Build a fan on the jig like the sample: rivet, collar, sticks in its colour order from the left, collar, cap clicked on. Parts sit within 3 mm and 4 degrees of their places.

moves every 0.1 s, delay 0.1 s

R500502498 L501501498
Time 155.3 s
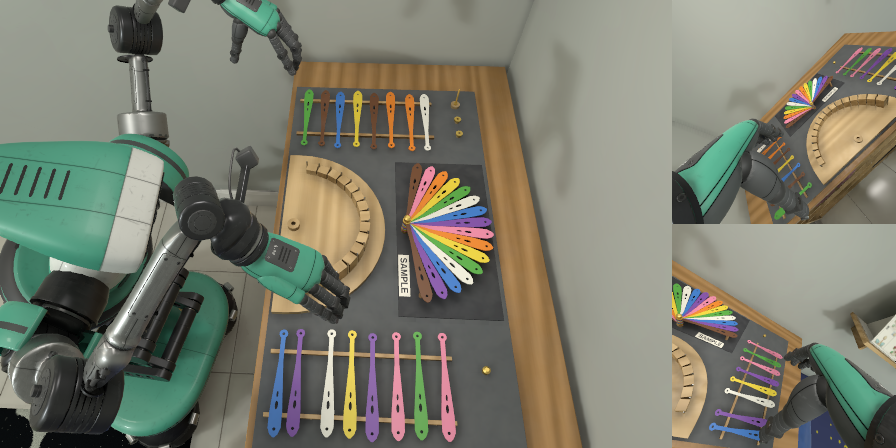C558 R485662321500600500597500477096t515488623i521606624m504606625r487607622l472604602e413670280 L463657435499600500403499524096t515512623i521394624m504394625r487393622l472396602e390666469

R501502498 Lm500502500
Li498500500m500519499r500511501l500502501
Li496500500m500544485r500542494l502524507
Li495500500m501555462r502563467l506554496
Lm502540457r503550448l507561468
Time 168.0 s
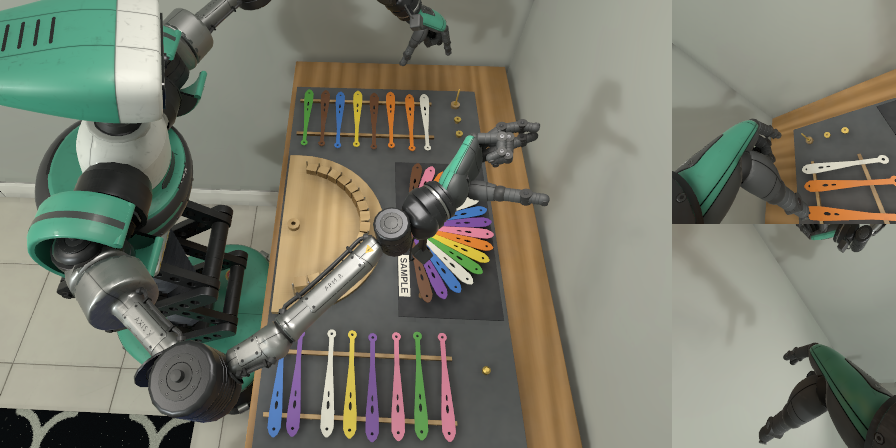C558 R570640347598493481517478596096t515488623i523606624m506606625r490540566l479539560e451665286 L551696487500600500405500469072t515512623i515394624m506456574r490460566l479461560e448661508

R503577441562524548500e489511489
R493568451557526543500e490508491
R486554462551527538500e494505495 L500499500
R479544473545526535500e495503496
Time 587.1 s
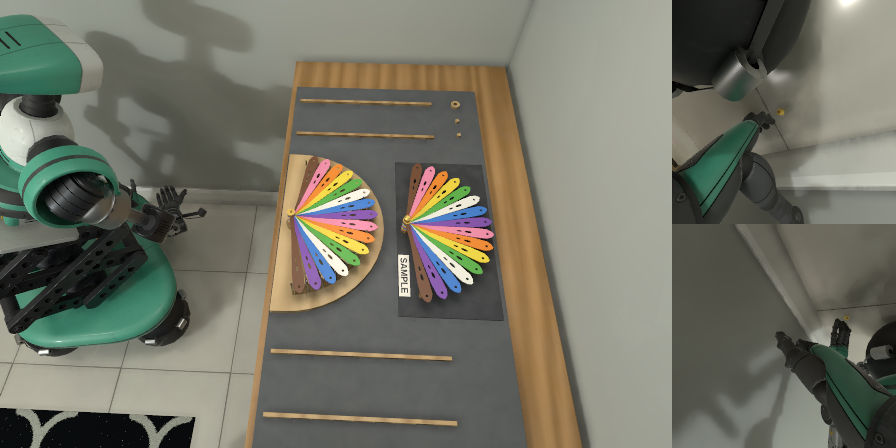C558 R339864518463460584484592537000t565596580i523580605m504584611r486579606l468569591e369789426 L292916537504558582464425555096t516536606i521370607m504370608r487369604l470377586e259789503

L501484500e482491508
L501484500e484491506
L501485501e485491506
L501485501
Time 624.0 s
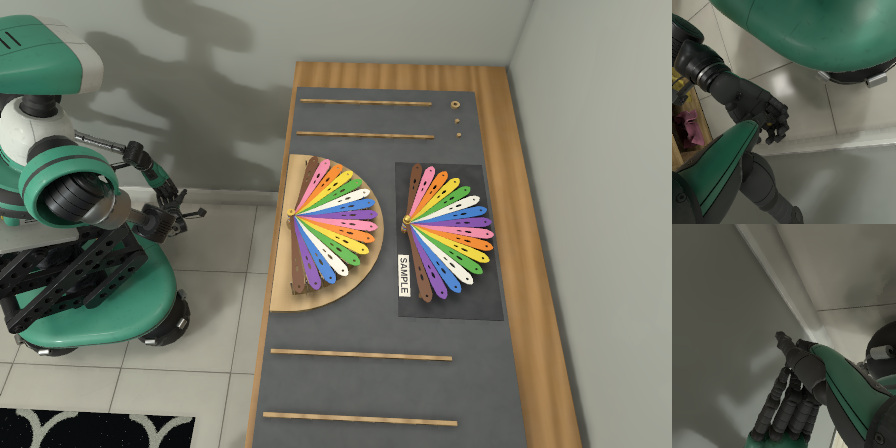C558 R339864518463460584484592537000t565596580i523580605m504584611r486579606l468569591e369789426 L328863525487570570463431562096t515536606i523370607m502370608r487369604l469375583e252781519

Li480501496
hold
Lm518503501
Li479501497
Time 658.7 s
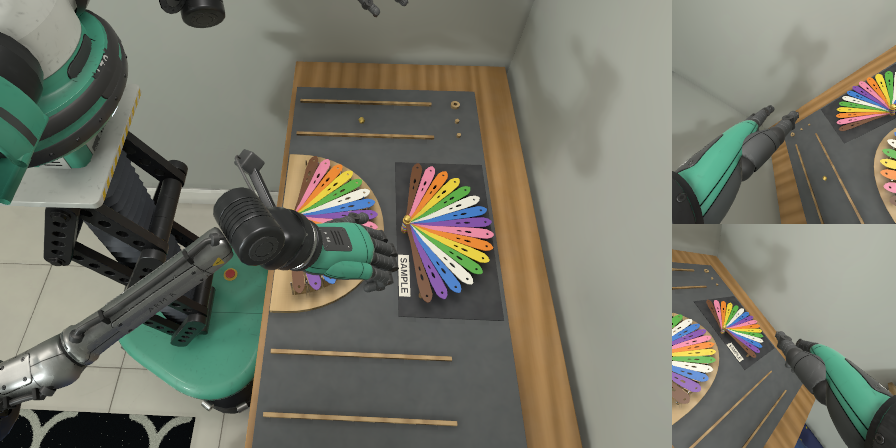C558 R500651322500600500595500531000t565596580i523580605m504584611r486579606l468569591e406620271 L505651467500600500400500495048t569412587i534354593m506343598r477352593l451376582e423659490

R500510500e499510500 L500510500e501510501
R500515500e501519500 L500516500e501516501
R500519500e501524500 L500520500e502520501
R501523500e500526500 L500523500e501523501
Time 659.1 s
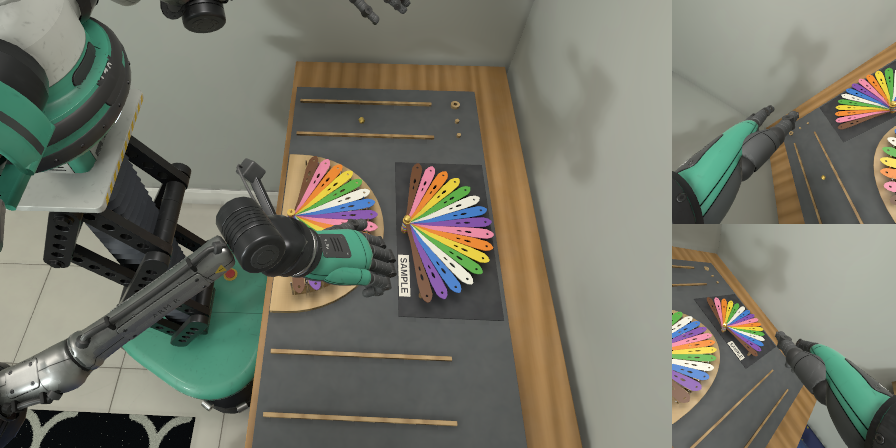C558 R500657322500600500595500531000t565596580i523580605m504584611r486579606l468569591e406626271 L505657467500600500400500495048t569412587i534354593m506343598r477352593l451376582e423665490

R501528500e500527500 L500527500e499525502
R500527500e500526500 L500526500e500524502
R500523500e500524499 L500523500500500501500e502523501
R500521500e501523499 L500521500e503522501
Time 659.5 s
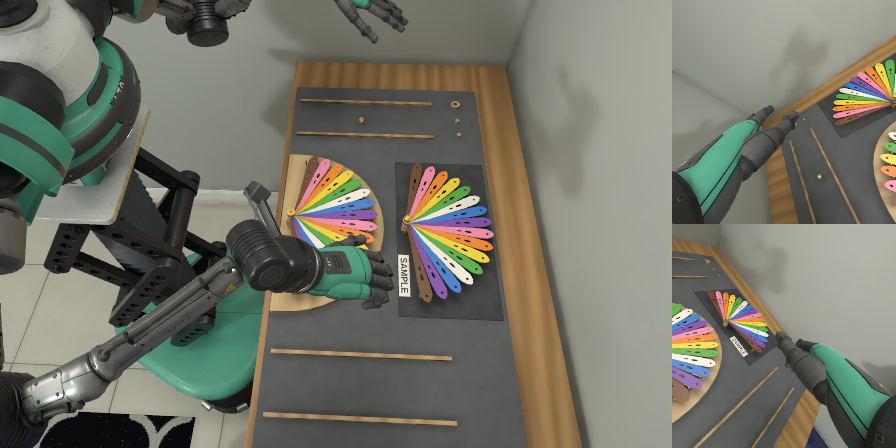C558 R501668322499600500595500531000t565596580i523580605m504584611r486579606l468569591e406636271 L505668467500600500400500495048t569412587i534354593m506343598r477352593l451376582e423675491

R500521500e501523499 L500521500e502522501
R500521500e501522499 L500521500e502523501
R500521500e501522499 L500522500e502523501
R500520500e501521499 L500521500e502523502
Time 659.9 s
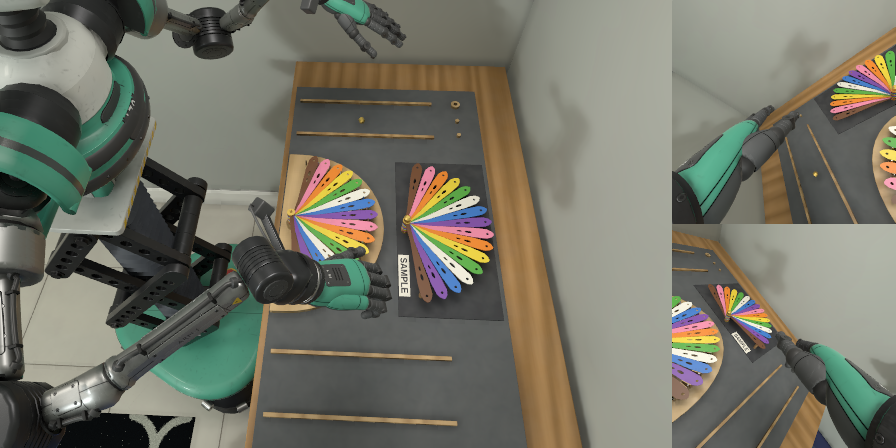C558 R501677322500600500595500531000t565596580i523580605m504584611r486579606l468569591e407645271 L506677467499600500400499495048t569412587i534354593m506343598r477352593l451376582e424684491

R500522500e501521499 L500522500e502523502
R500521499e501521499 L500521500e503523501
R500522500e501521499 L500522500e502524501
R500521500e501520498 L500520500e503523501
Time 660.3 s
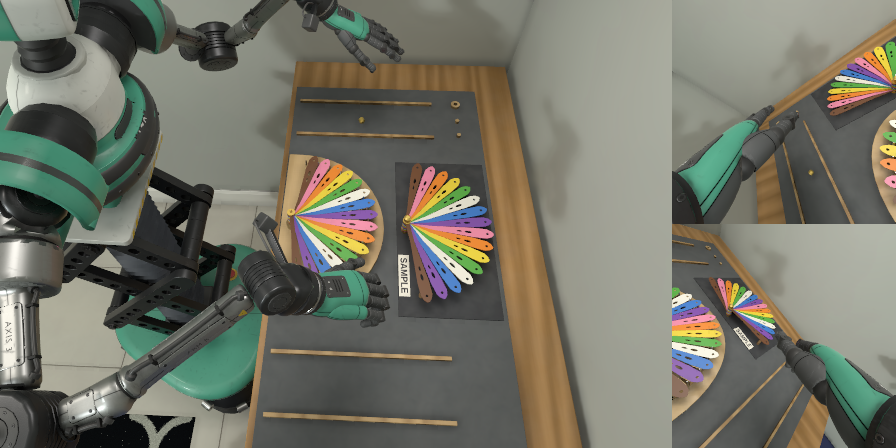C558 R501686322500600500595500531000t565596580i523580605m504584611r486579606l468569591e407654270 L506686467499600500400499495048t569412587i534354593m506343598r477352593l451376582e425694492

R500522500e501520498 L500521500e503523502
R500522500e501520498 L500521501e503523502
R499522500e501520498 L500522501e503524502
R500522500e501520498 L500523500e503525502
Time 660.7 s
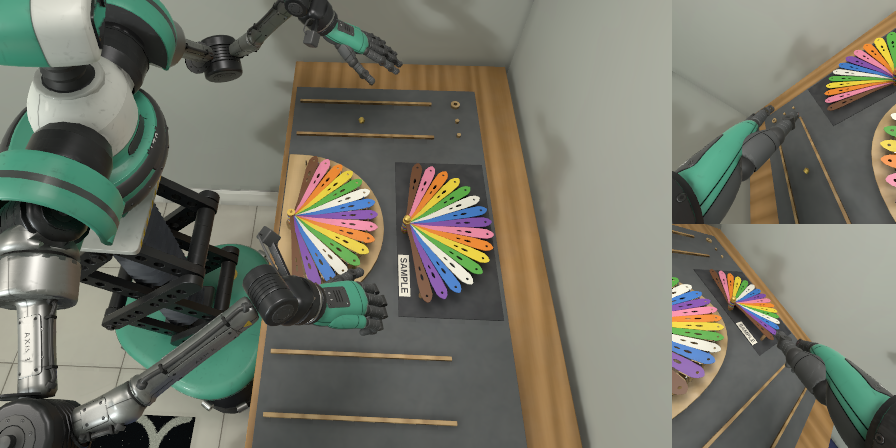C558 R501695322500600500595500531000t565596580i523580605m504584611r486579606l468569591e407662269 L506695467499600500400499495048t569412587i534354593m506343598r477352593l451376582e426704492

R500523500e502519498 L500523499e503525502
R500522500e502518498 L500522500e504524502
R499520500e501517498 L500520500e504524502
R499520500e501515498 L499520500e504524502
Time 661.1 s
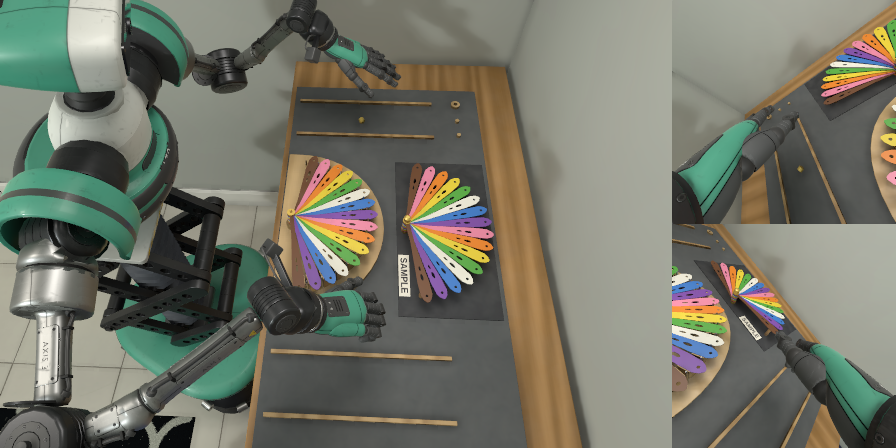C558 R501704322500600500595500531000t565596580i523580605m504584611r486579606l468569591e408670268 L506704467499600500400499495048t569412587i534354593m506343598r477352593l451376582e427714493

R499519500e501514498 L499518500e505523503
R500516500e501512498 L500515500e508522503
R500510500e501509498 L500511500e508518503
R499504500e500505499 L500505500500500499500e505510503
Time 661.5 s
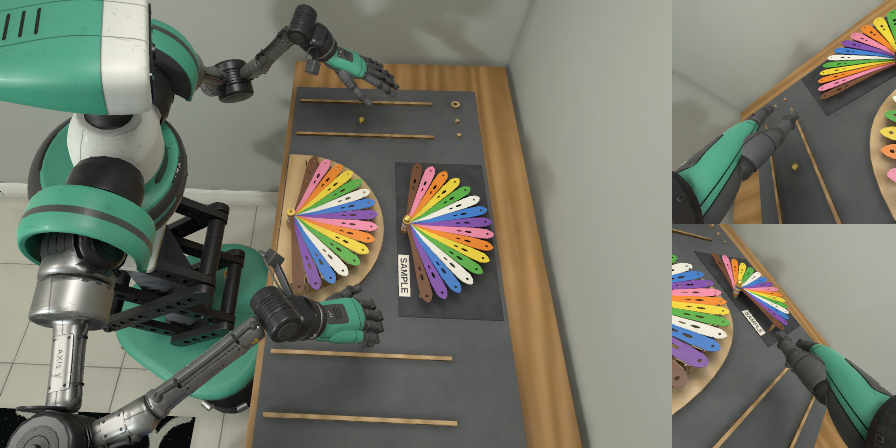C558 R501711322500600500595500531000t565596580i523580605m504584611r486579606l468569591e408675267 L506711467499600500400499495048t569412587i534354593m506343598r477352593l451376582e430723494

L499500500
hold
hold
hold
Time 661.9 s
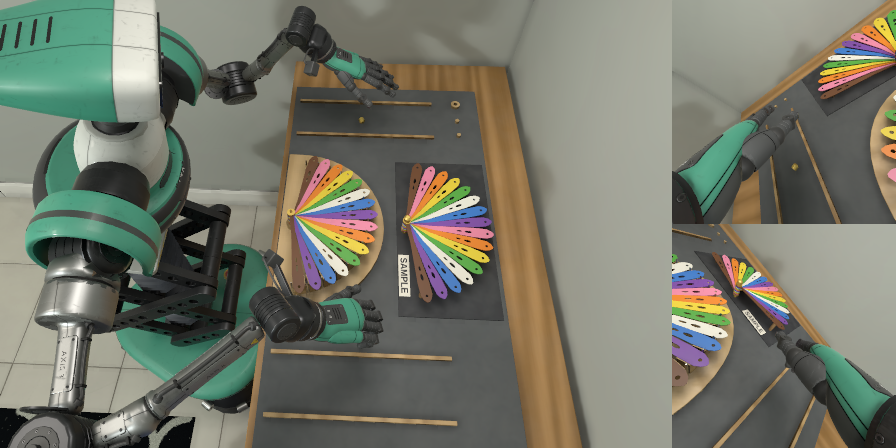C558 R500711322500600500595500531000t565596580i523580605m504584611r486579606l468569591e408675267 L505710467501600500400501495048t569412587i534354593m506343598r477352593l451376582e430723495

hold
Le497495507
Le493484521
L500500501e489473533
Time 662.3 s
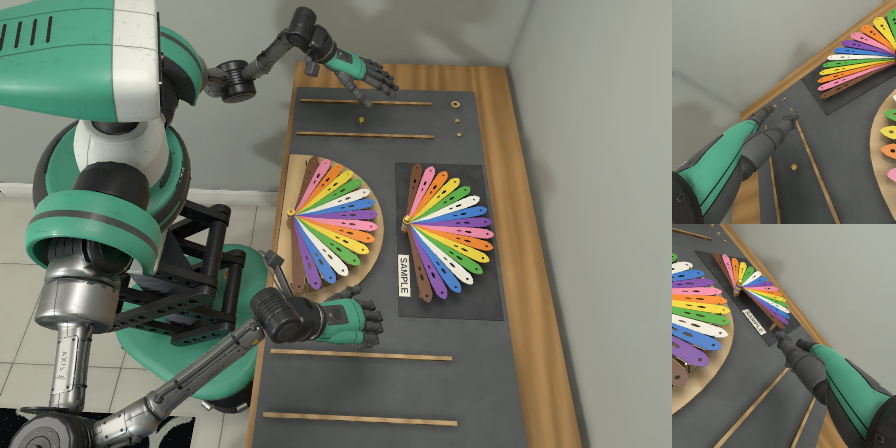C558 R500711322500600500595500531000t565596580i523580605m504584611r486579606l468569591e408675267 L505711466500600500400500495048t569412587i534354593m506343598r477352593l451376582e429720498

Le487466536
Le486462533
R500500500 Le487460530
Le488457527
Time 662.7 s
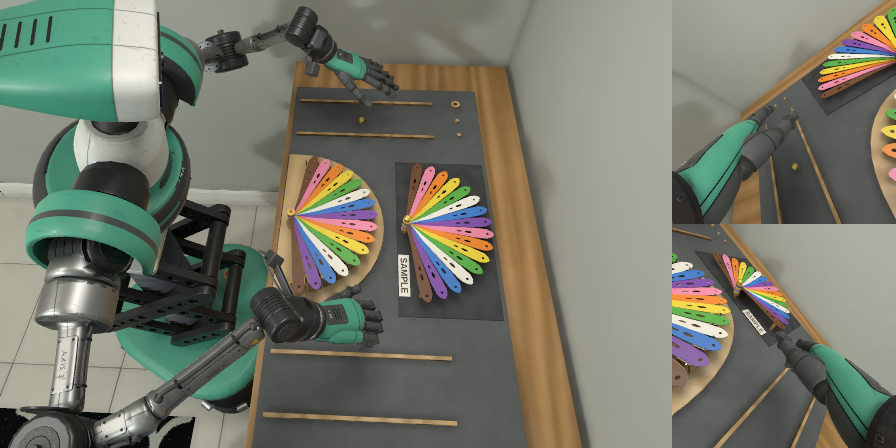C558 R500711322500600500595500531000t565596580i523580605m504584611r486579606l468569591e408675267 L505711467500600501400500495048t569412587i534354593m506343598r477352593l451376582e424705512

L500500499e489456523
Le489455519
Le490458515
Le492463511
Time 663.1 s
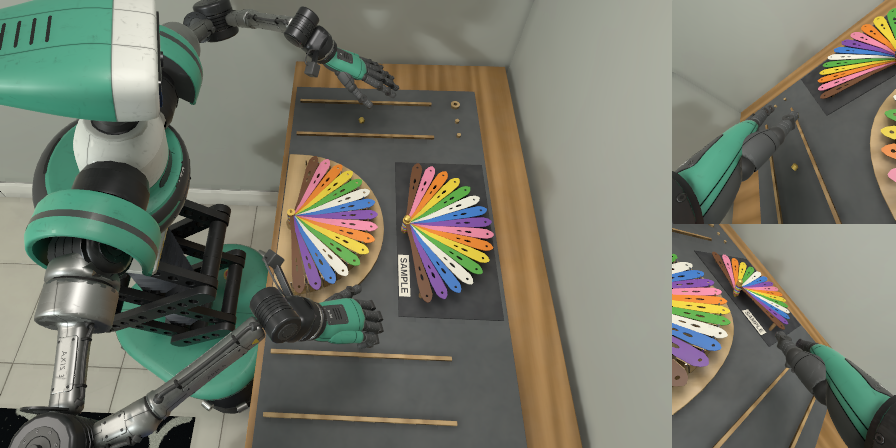C558 R500711322500600500595500531000t565596580i523580605m504584611r486579606l468569591e408675267 L505711467500600500400500495048t569412587i534354593m506343598r477352593l451376582e420688520

Le494470507
Le496476504
Le498482502
Le497486502
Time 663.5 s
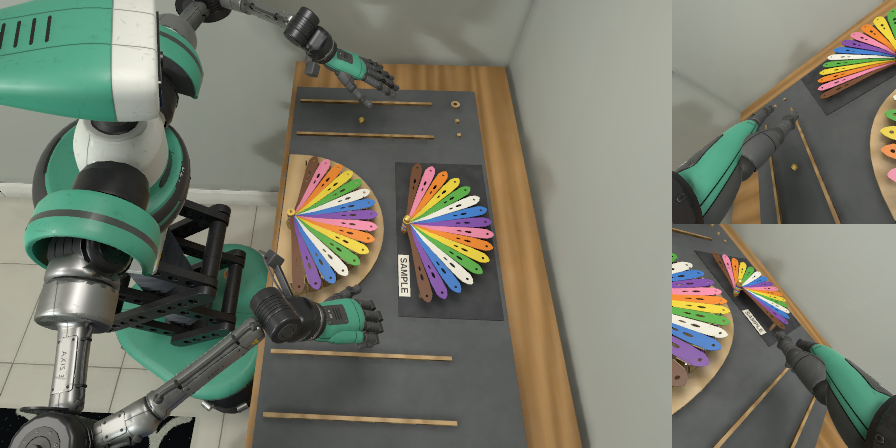C558 R500711322500600500595500531000t565596580i523580605m504584611r486579606l468569591e408675267 L505711467500600500400500495048t569412587i534354593m506343598r477352593l451376582e418677522

hold
Le499490501
hold
hold
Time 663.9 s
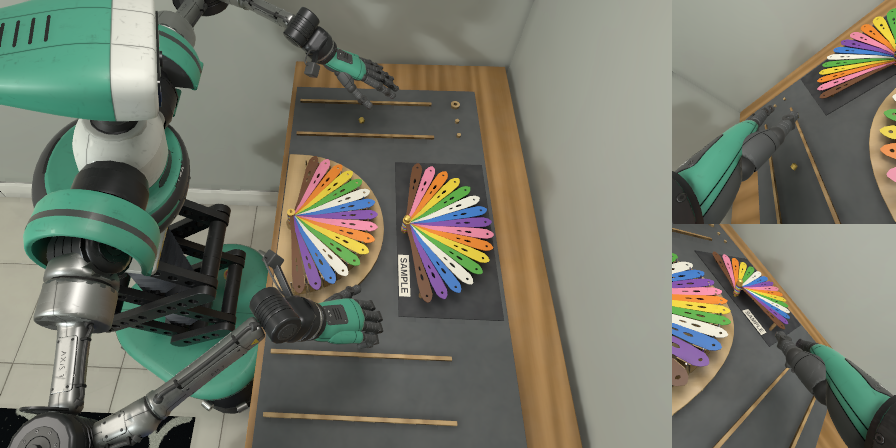C558 R500711322500600500595500531000t565596580i523580605m504584611r486579606l468569591e408675267 L505711467500600500400500495048t569412587i534354593m506343598r477352593l451376582e418674523

Le500494501
hold
hold
hold
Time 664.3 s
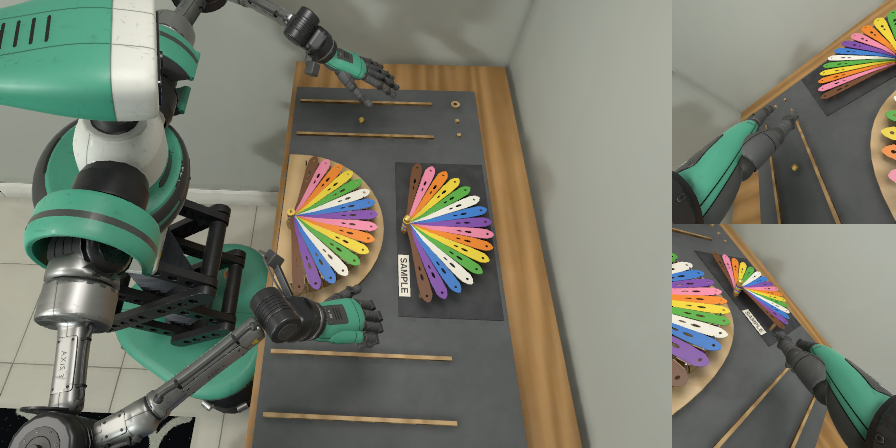C558 R500711322500600500595500531000t565596580i523580605m504584611r486579606l468569591e408675267 L505711467500600500400500495048t569412587i534354593m506343598r477352593l451376582e417672523

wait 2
Lt503508505i497504505m499505506r500501501
Lt505531520i492512514m498541527r501516515l501506506
Lt487563535i487527524m498590518r507567526l508533522
Lt450585531i486532523m501601474r512599496l521570511
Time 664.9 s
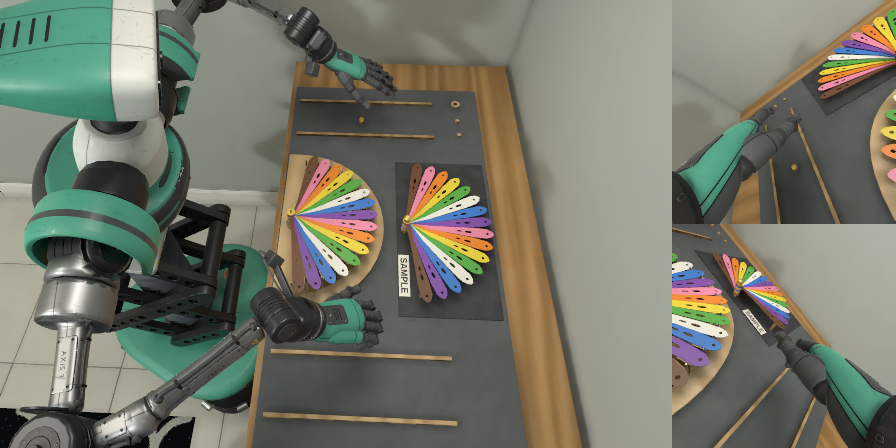C558 R500711322500600500595500531000t565596580i523580605m504584611r486579606l468569591e408675267 L505711467500600500400500495050t574431600i528362603m504369619r478363604l452380587e417672523

Lt449566517i491522514m503567451r511584459l526575474
Lt465537502i495513506r508539450l515548457
Lt488516497i498508503l508513470
Lt493508498m500500496r500501491l503501492
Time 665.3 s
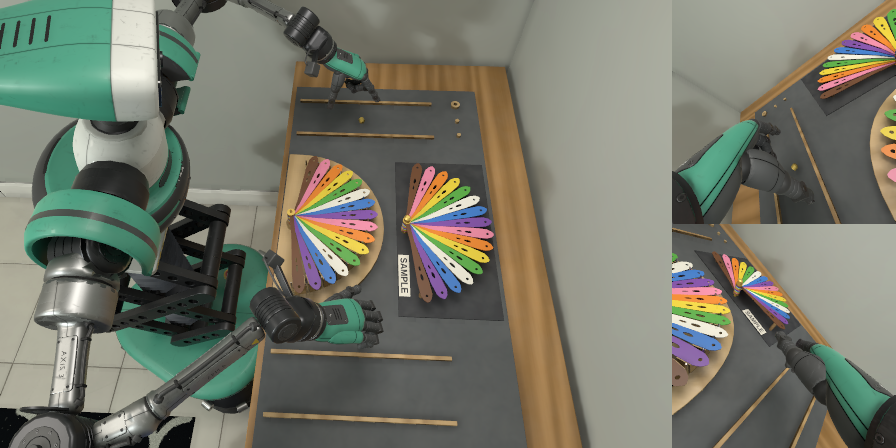C558 R500711322500600500595500531000t565596580i523580605m504584611r486579606l468569591e408675267 L505711467500600500400500495068t523507625i516391622m506456577r491460572l477461566e417672523

Lt493504499r500500496l501500496
hold
Lt497498501i499508502
Lt499492502i499514502
